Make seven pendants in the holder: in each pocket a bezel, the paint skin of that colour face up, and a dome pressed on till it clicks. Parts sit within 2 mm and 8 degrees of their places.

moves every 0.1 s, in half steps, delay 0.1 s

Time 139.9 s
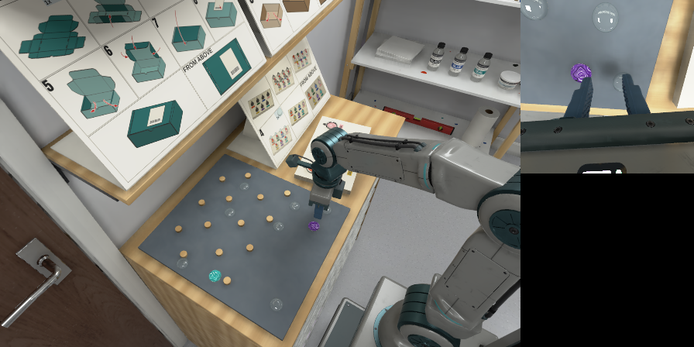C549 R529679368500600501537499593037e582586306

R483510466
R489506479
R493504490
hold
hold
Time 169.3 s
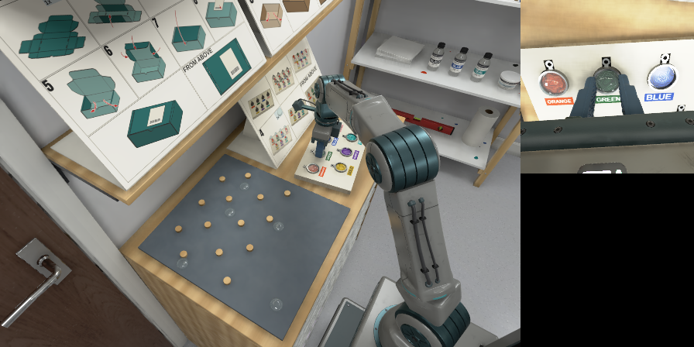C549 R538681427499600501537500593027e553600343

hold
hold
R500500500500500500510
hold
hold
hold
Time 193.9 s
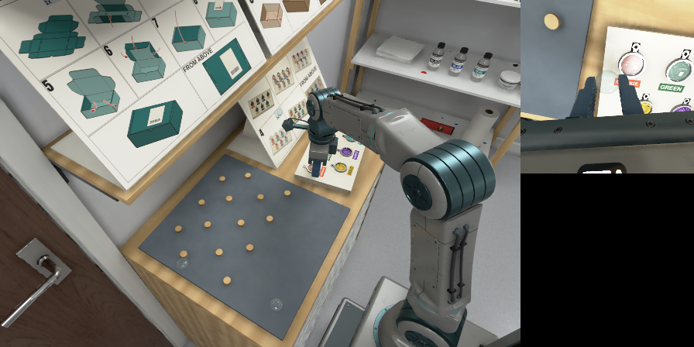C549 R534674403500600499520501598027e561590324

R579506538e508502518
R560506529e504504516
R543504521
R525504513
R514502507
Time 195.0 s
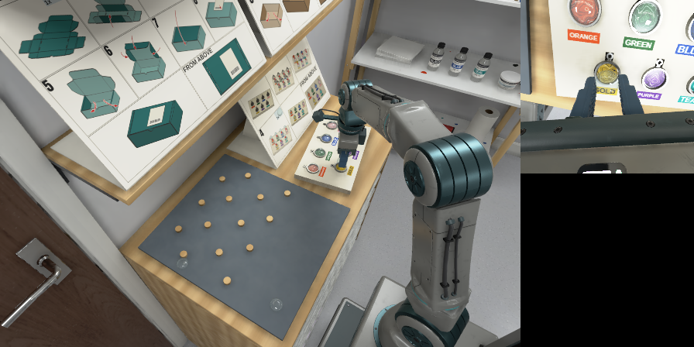C549 R552676411501600500520500598027e563591329

R502526499501500502500
R500518500
R500516500
R500516500
R500516500
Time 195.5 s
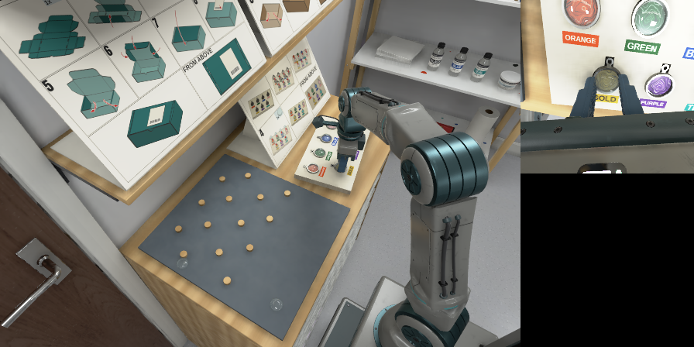C549 R552680411500600500520500598027e562592330

R500522500
R500524500499500498500
R500520500
R500510500
R500502500
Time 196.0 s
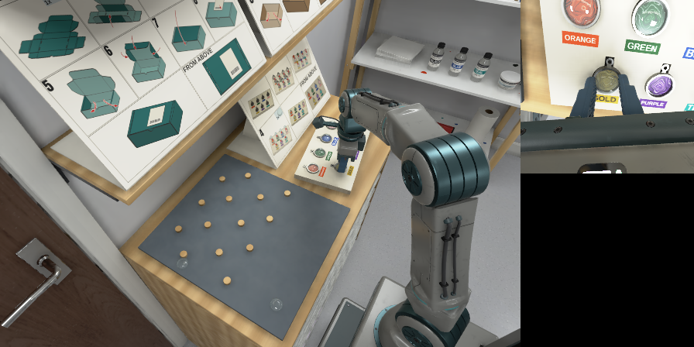C549 R552681411500600501520499598027e562591330

R500500500
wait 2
R500498500
R500496500
hold
R500498500500500500510
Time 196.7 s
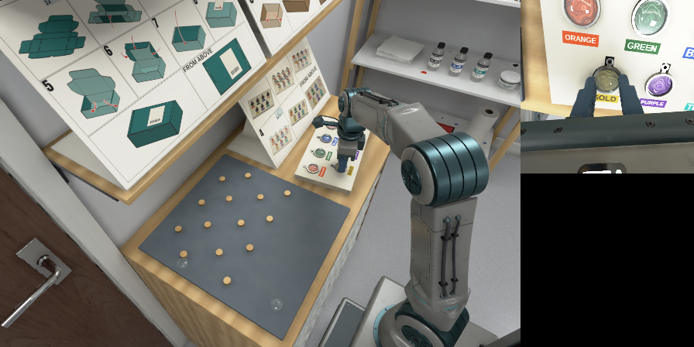C549 R552680411500600500520500598027e562592330

hold
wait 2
R500498500
R500488500
R498476496
R488478477
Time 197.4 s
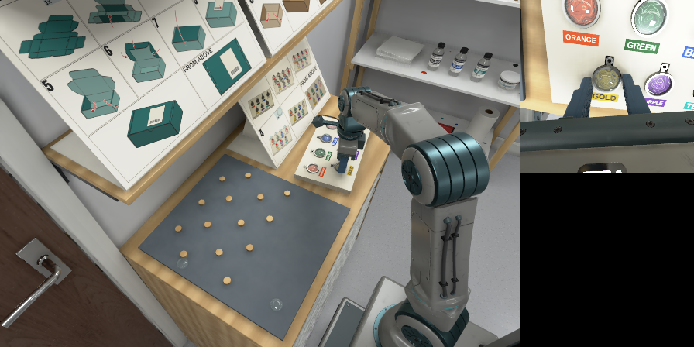C549 R552679411500600500520500598037e563591329

R475488452
R462492425
R453492409
R448492398
R447494394
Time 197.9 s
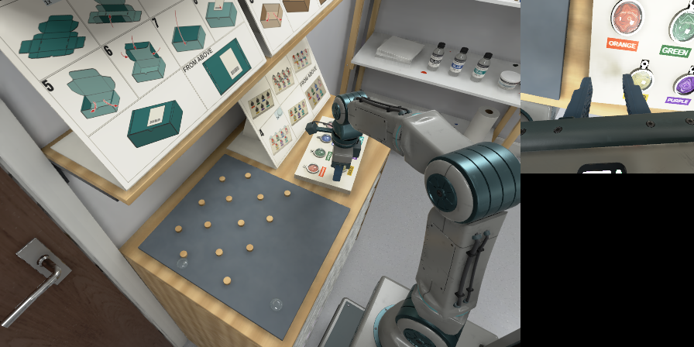C549 R543675395500600501520499598037e572587316

R447496394
R447496394
R447498394
R446500393
R446502393
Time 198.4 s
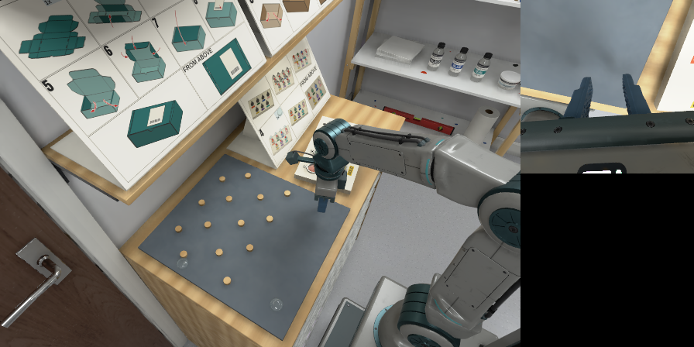C549 R531675371500600501520499598037e582586306

R447504394
R447506394
R447508394
R446508393
R447510394
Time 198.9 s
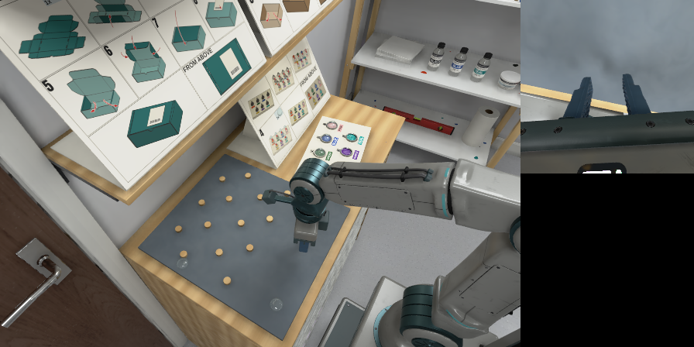C549 R515676341500600501520499598037e587586302

R448512398
R451512404
R458512416
R464510430
R475508452
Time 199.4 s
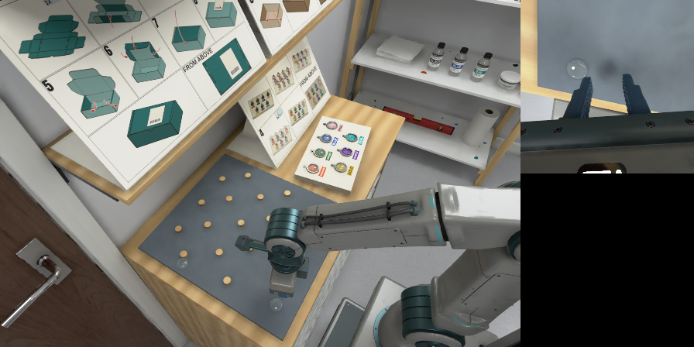C549 R503679317500600501520499598037e581586302

R482504468498500501500
R490502482
hold
R499502498
hold
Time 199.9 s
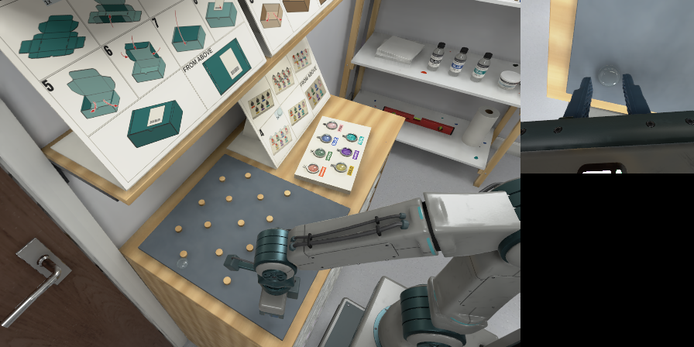C549 R500680311500600500520500598037e579586302

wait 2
R502504504
R502508506497500499500
R502512506
R501514502
R500514500
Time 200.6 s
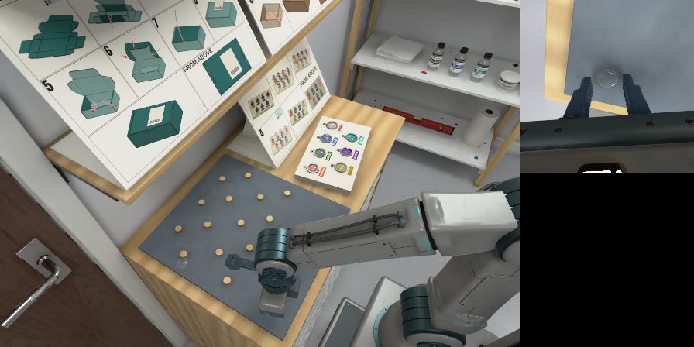C549 R500681312500600499520501598037e579586302

R500512500
hold
hold
hold
R500500500500500500486
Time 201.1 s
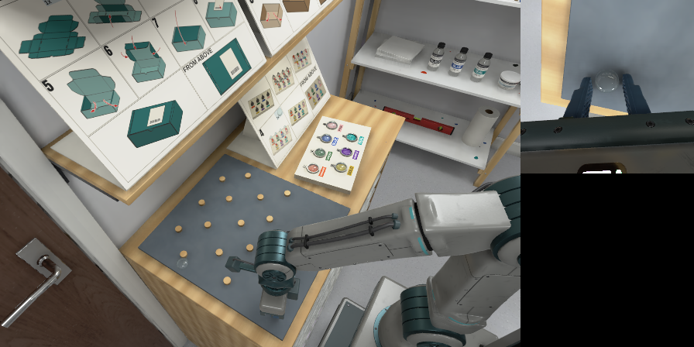C549 R500684312500600499520501598037e577586303

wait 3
R500500500500500500495
hold
hold
R500484500
R502472504
R512472523
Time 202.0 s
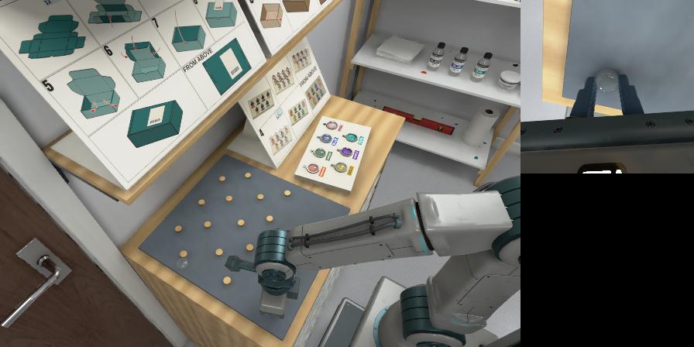C549 R500682312500600499520501598027e578586303

R523484549500502500490
R536490574
R545490592
R552490602
R553490606
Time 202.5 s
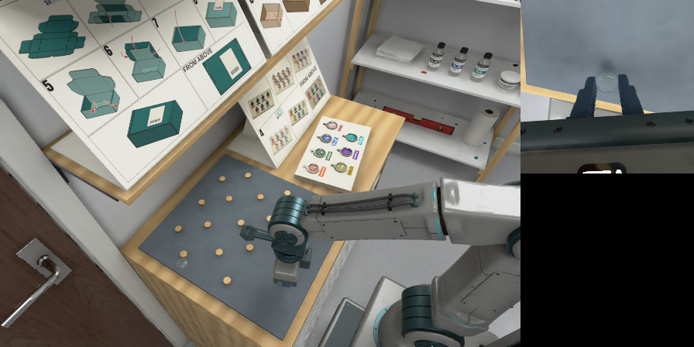C549 R508678328500600499521501598027e584586302

R551490606
R551490606
R552492608502500499500
R552492608
R551494606
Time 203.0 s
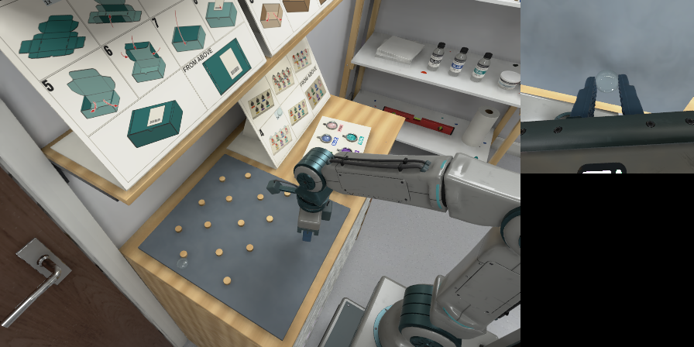C549 R523675358500600499521501598027e584586304

R551494606
R553494606
R554494607
R552496608
R552498608
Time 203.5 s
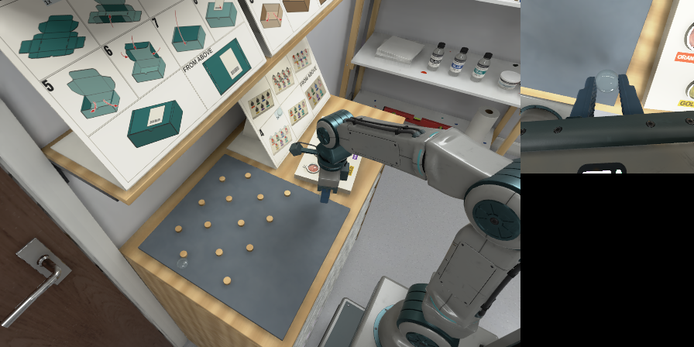C549 R536674382500600499521501598027e578586310

R551498606
R553500606503500501500
R553502606e449522565
R551504606
R544504594
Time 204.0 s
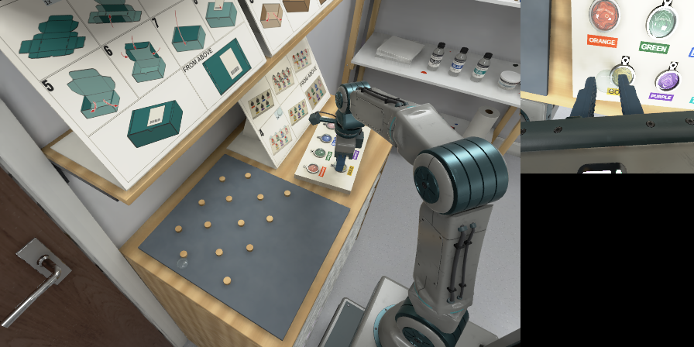C549 R550674409500600499521501598027e565590325

R541506581502500499500
R532506560
R521506543
R512504528
R506502515
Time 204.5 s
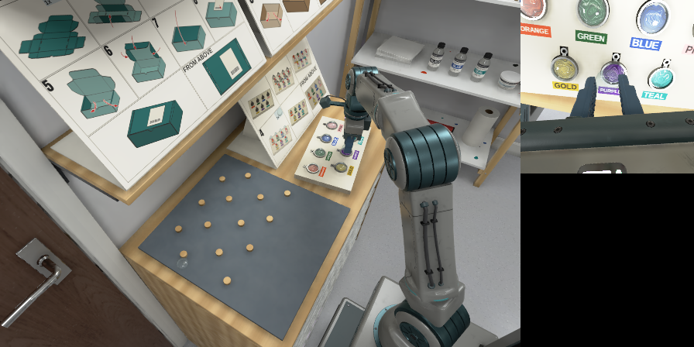C549 R558675426500600500521500598027e559596340

R503502507
hold
hold
hold
R500510500
R500522500
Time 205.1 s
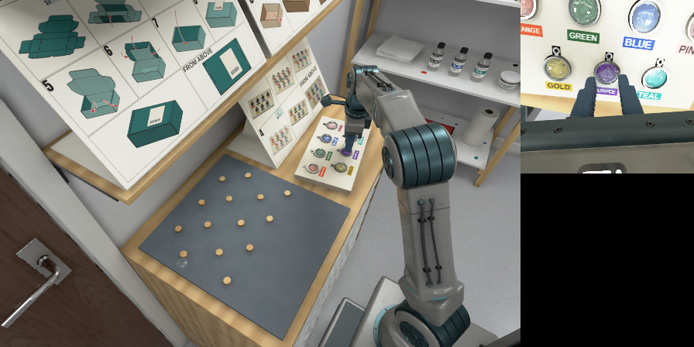C549 R559675427500600500521500598027e559597342

R500524500
R499518498
R500516500
R500518500
R500518500
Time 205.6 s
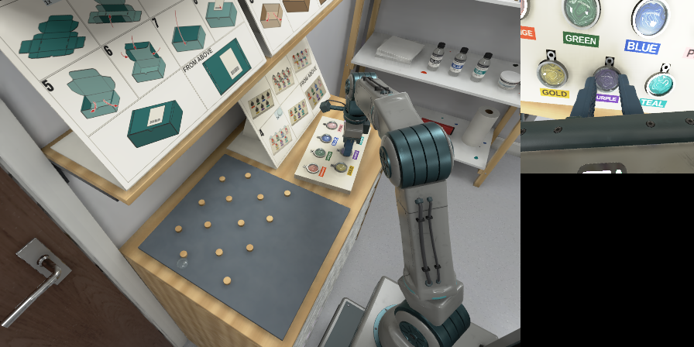C549 R559680427500600500520500598027e558598343

R500524500
hold
R500520500
R500512500
R500502500
R500500500
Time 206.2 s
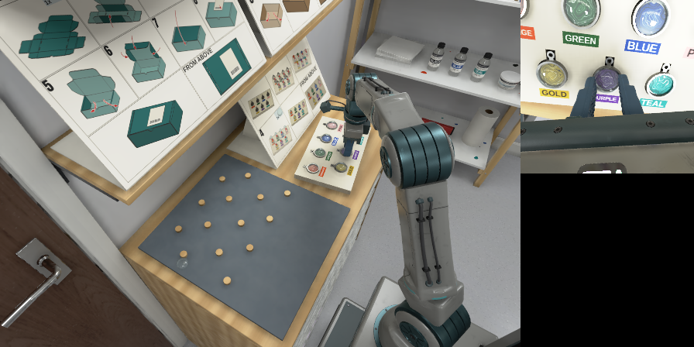C549 R559680427500600500520500598027e558598343

hold
hold
R500500500500500500510
hold
hold
hold
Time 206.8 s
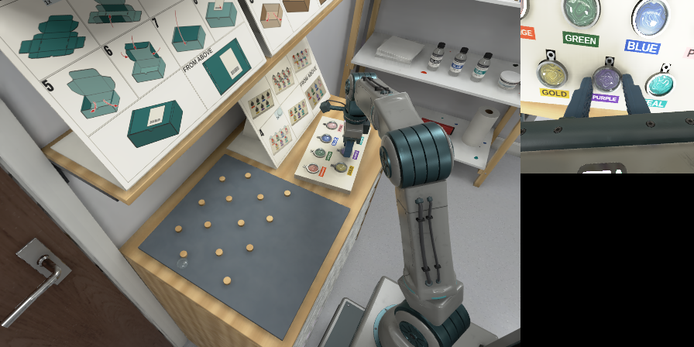C549 R559680427500600500520500598037e558598343

R500492500
R500478500
R490474491500502500500
R470482476500506500500
R445492458500510500500
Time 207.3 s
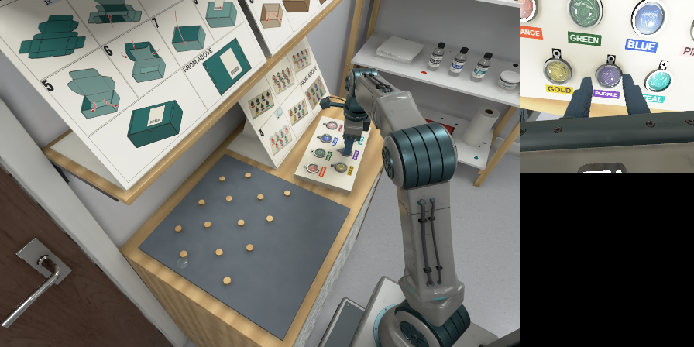C549 R557677426500600500521500598037e559597342

R428494443500516500500
R416494434500518500500
R411494429500520500500
R409494428500520500500
R409496428498520501500
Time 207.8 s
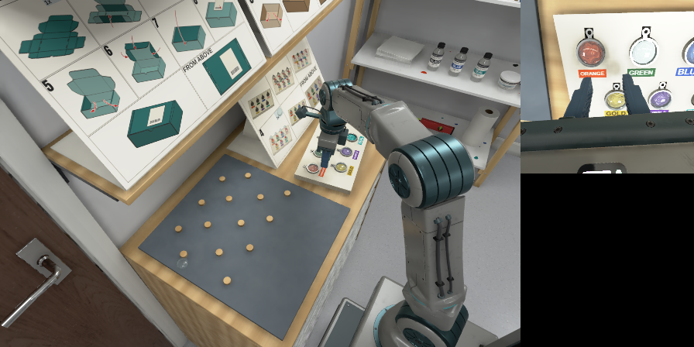C549 R538675411500600500536500593037e558593330

R408496426498520501500
R409498428498520501500
R409498428500520500500
R409500428500518500500e481498471
R408500426500518500500
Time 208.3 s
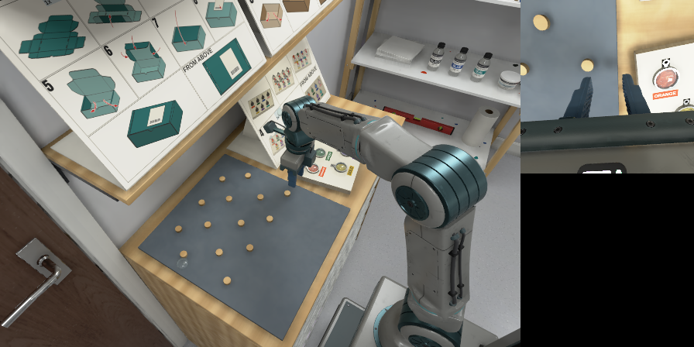C549 R512674391500600500553500585037e556591319

R408502426498520501500
R411504429498520501500
R410504430500520500500
R409504428500520500500
R409504428500520500500
